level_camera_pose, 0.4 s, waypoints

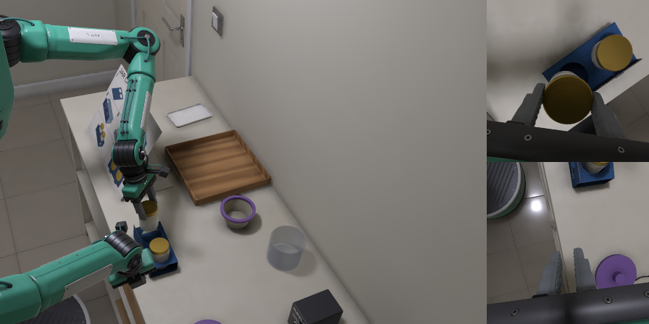R -157 1138 770, 10 96 28, 89 -21 41, 16. L -170 1173 1053, 25 96 -8, -34 1 -94, 58. Base. Camera 1318, 7 67 74, 99 -10 0
R461784442510596528589479541016 L457793513525596492466501406058 B500500500

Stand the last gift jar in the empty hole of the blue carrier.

R461785442 L460802509525596492466501406048
